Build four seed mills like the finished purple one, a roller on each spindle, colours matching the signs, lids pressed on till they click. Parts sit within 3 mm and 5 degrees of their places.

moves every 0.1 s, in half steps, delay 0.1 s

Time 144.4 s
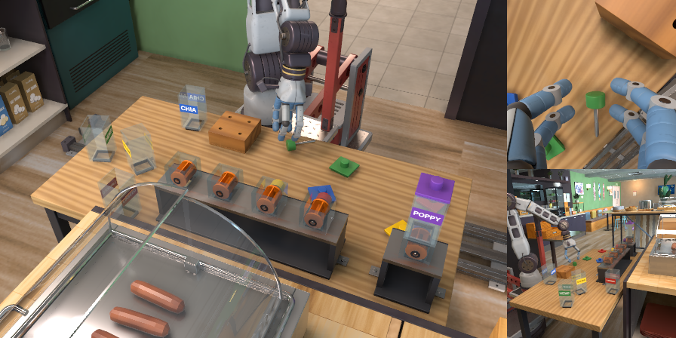C541 R518703521489597477482520596045t518470646i518531647m482530646r482470646e503597615

hold
R499518499500496500500t500501500i500497500m500498500r500502500
R497534497500494497500t500506499i500491498m500492498r500508498
R497542494t500502500i500498500m500498500r500502500
R499538496t500506499i500491498m500491498r500509498
R500530497t500500501i500500501m500501501r500499501
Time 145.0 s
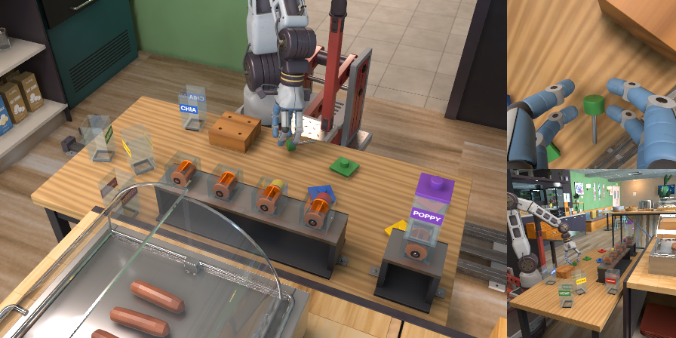C541 R518708520491597477479521596036t518474646i518525646m482526645r482475645e504596612

R499518499t500503501i500497501m500498501r500502501
Rt500503501i500497501m500498501r500502501
R500502500t500505500
Rt500505500i500496500m500495500r500504500
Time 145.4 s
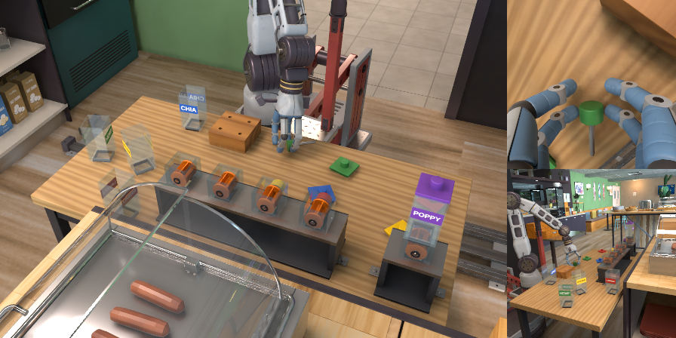C541 R517713520491597477479521596030t518476647i518523647m482524646r482477646e505596608

Rt500509497i500488496m500488496r500512496
Rt500517492i500475488m500474489r500526489
Rt500519490i500472485m500469485r500531485
Rt500493503i500510504m500498501r500503501
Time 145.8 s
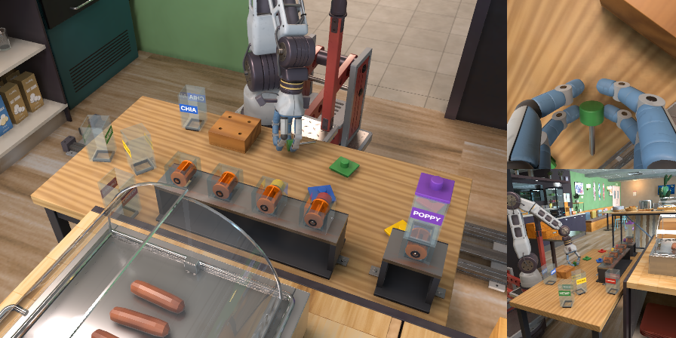C541 R517713520491597477479521596006t518488644i518509643m482521646r482479646e505596609

Rm500498501
R500494500m500497501
R500490500r500505499
R500484500m500495500
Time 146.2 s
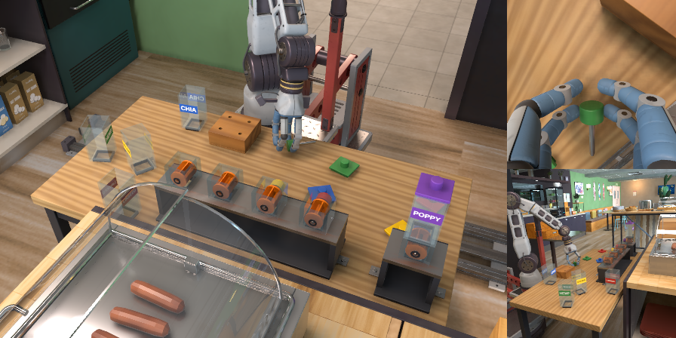C541 R518712520491597477479521596019t518482646i518517646m482522647r482478648e505596609

R500482500m500494499r500506499
R500478500
R500480500m500493498r500507498
hold
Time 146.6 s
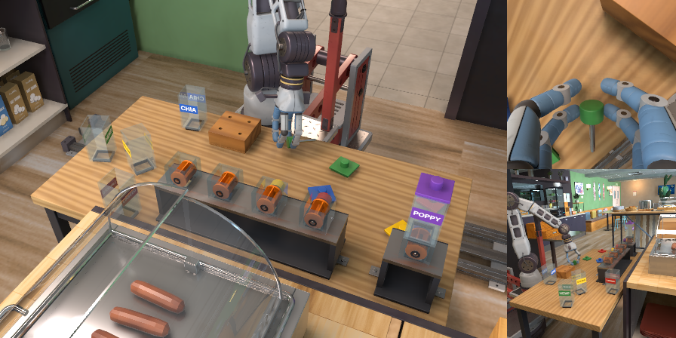C541 R518709520491597477479521596022t518481646i518519646m482522648r482478648e504596611

R500496500m500492497r500508497
Rm500491497
Rr500509497
Rm500491497
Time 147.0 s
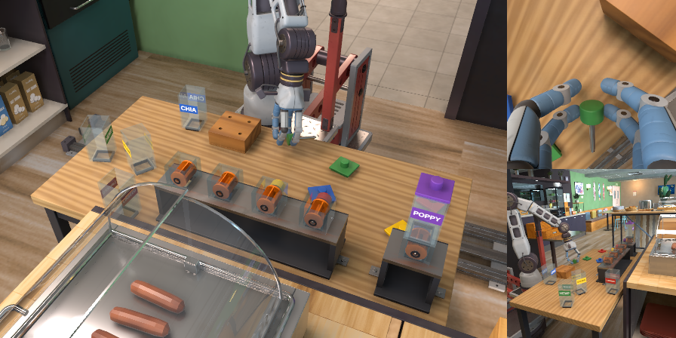C541 R518707520491597477479521596022t518481646i518519646m482522648r482478647e504596612

R499488499500504500500m500490497
R497466497500510497500r500510497
R493456490502520493500m500490496
R489464483503532492500m500489496r500511496
R488478476504538490500
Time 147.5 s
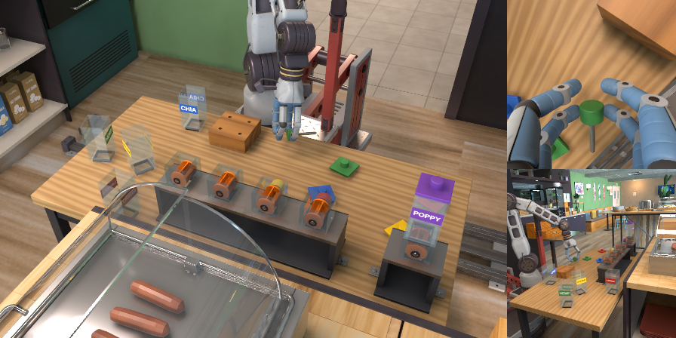C541 R517702519491597478486521597022t518481646i518519646m482521647r482478647e504597615

R489486477503540489500m500489496r500512496
R488490479502540490500m500488496
R486492480503540492500r500513496
R488490479503538492500m500487496
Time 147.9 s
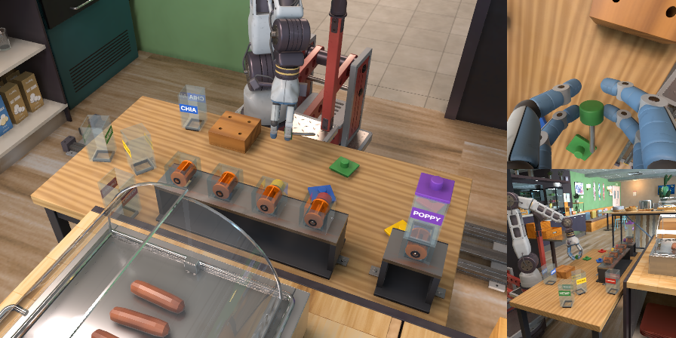C541 R515699515493598482515519597022t518481646i518519646m482521647r482479647e505596610

R489490480503538492500r500514496
R489490480503540492500
R489490480503540492500m500486496r500514495
R489490480503540492500r500515495
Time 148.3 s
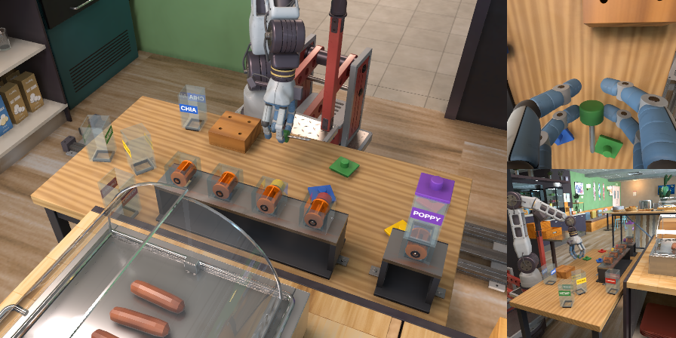C541 R512697511494599486541515590022t518481646i518519646m482521647r482479647e506596605

R488490479504540493500
R488492481504540493500m500485495r500515495
R489492480503540494500r500516495
R488490481503540494500m500484495
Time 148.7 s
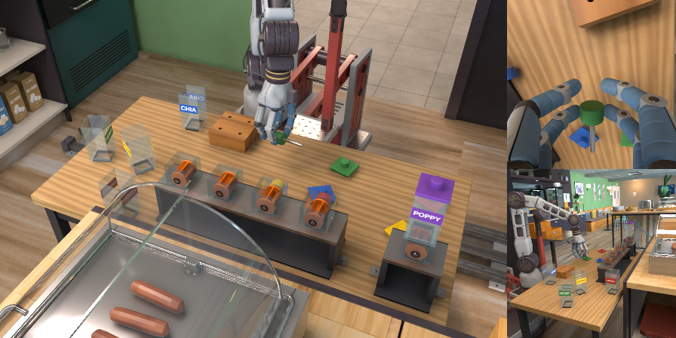C541 R510695507496599491566509575022t518481646i518519646m482521647r482479647e507596600

R488490479506538494500r500516494
R488490479506538494500m500483495r500517494
R489490480504540496500
R489490480504540496500
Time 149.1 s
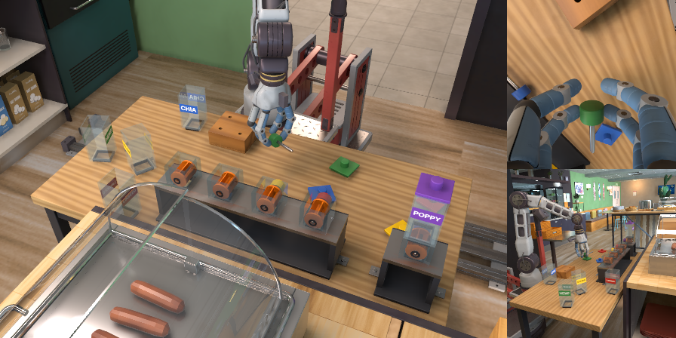C541 R507693503498600495584504554022t518481646i518519646m482521647r482479647e507596595

R489490480506540497500m500482494r500518494
R488492479506540497500
R489490480506540497500
R489490480506540497500m500481493
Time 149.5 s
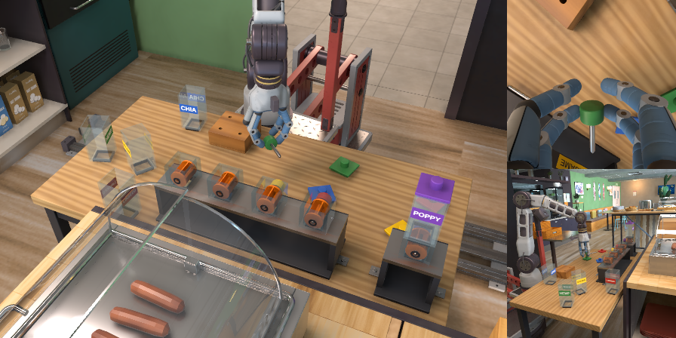C541 R505691499499600499596501529022t518481646i518519646m482521647r482479647e507596589

R489490480506540497500r500519493
R488490479506540497500
R488492481507540499500m500480493
R486490480506540500500r500520493
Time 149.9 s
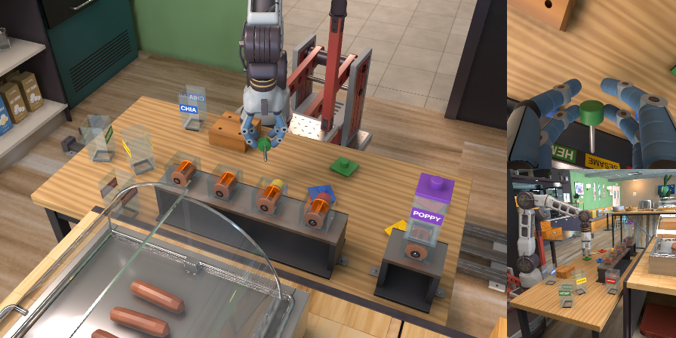C541 R503689495502600503600498501022t518481646i518519646m482521647r482479647e506597583

R488490479506540500500
R485488473506540500500
R482486467507538499500m500479492r500521492
R479486464506530500500
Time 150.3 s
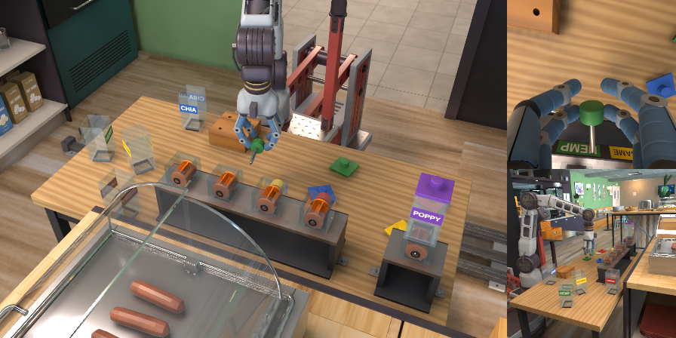C541 R500687490503600506596499473022t518481646i518519646m482521647r482479647e505598577

R481494463503516500500
R486500472501506501500m500478492r500522492
R492502486
Rm500478491
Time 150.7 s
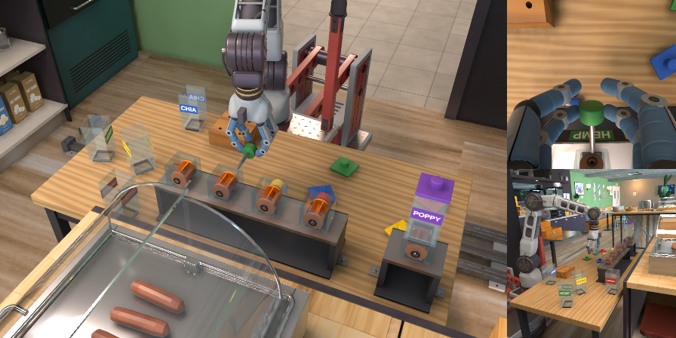C541 R496685483504600509591500459022t518481646i518519646m482521647r482479647e504600570

R500500500r500523491
Rm500477491
R500500497
R496504490r500524491
R490508481497500500500m500477491
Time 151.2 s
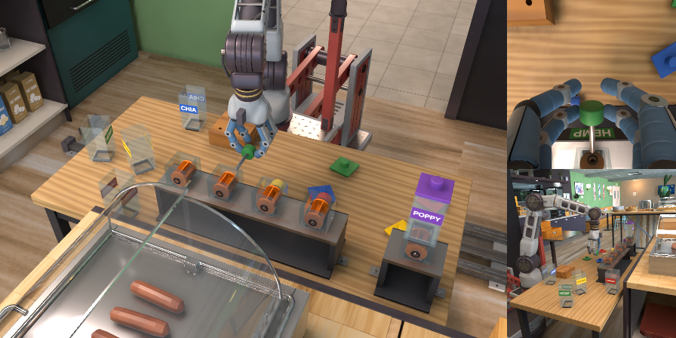C541 R496685483504600509591500459022t518481646i518519646m482521647r482479647e503601568

R490508479
R492502483m500476490r500525490
R493500484
R495500489
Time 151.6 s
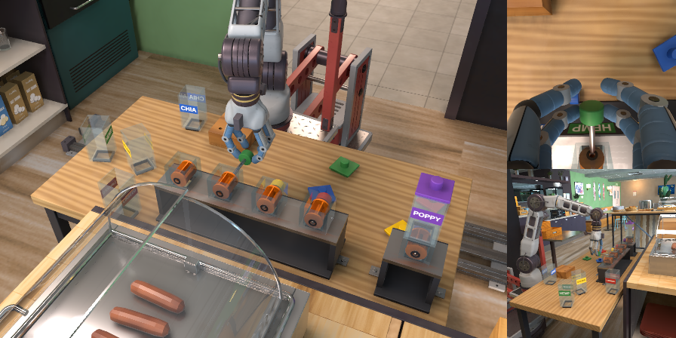C541 R495687479504600508591500459022t518481646i518519646m482521647r482479647e503601566

R496500490
R494500491m500475490r500526490
hold
Rr500526489
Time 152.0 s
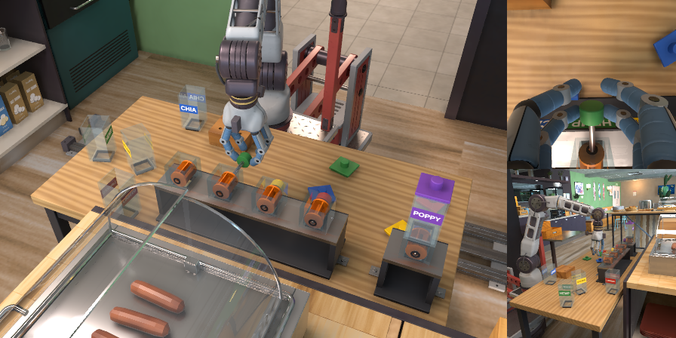C541 R493687477504600508591500459022t518481646i518519646m482521647r482479647e502602564

Rr500527489
hold
Rm500474489
R499500496
R495500486r500528488
R490500476
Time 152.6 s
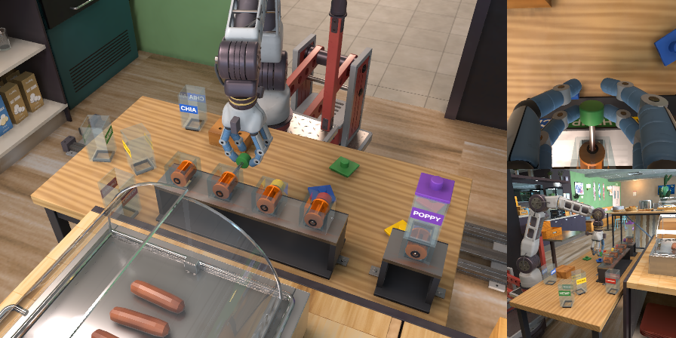C541 R493687476504600508591500459022t518481646i518519646m482521647r482479647e502602563

R486500469m500473489
R484498466
R484500466
R488500470m500473488r500529487
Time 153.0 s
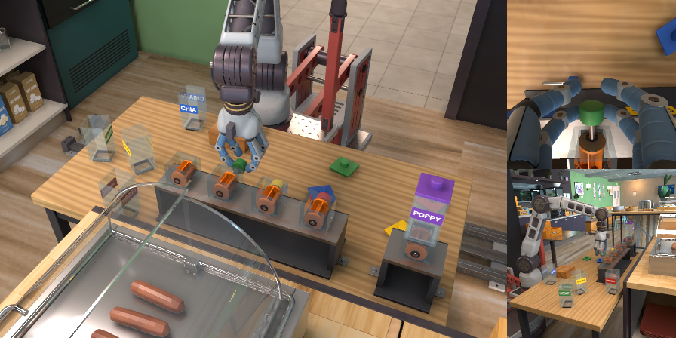C541 R491687471504600508591500459022t518481646i518519646m482521647r482479647e501605558

R489500474m500472488
R492498480
R492500483
R495500489r500530487
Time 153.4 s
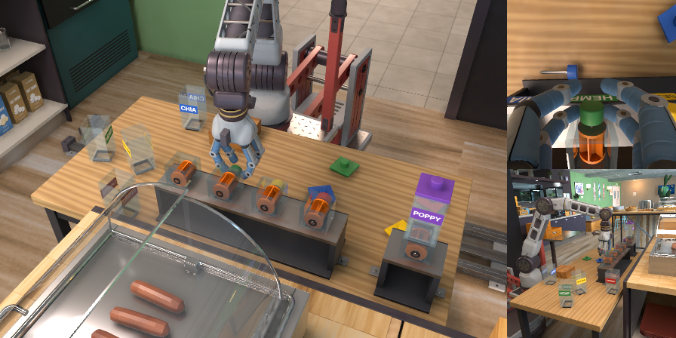C541 R488687465504600508591500459022t518481646i518519646m482521647r482479647e500607553

hold
Rm500471487
Rr500530486
hold
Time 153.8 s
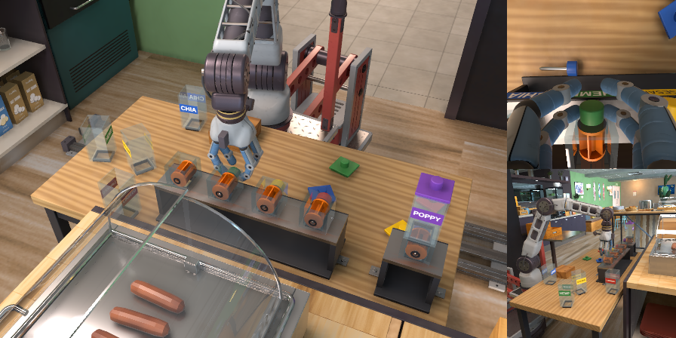C541 R488687464504600508591500459022t518481646i518519646m482521647r482479647e499608552

Rt500498500i500502500m500473488r500529487
Rt500494500i500506500m500476489r500525488
Rt500491500i500509500m500481490r500521489
Rt500490500i500511500m500486491r500516490
Rt500489500i500511500m500491493r500510492
